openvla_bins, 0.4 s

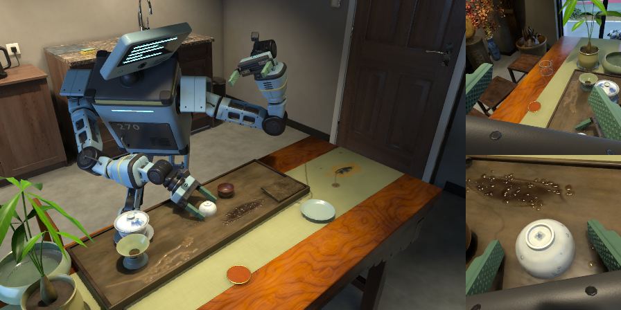R -90 185 1291, 80 60 2, -32 46 -83, 96. L 47 -249 1177, -33 63 -70, -85 12 51, 110. Camera 799, 0 -88 -48

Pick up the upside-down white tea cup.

128 128 128 128 128 128 124 128 128 128 128 128 128 255
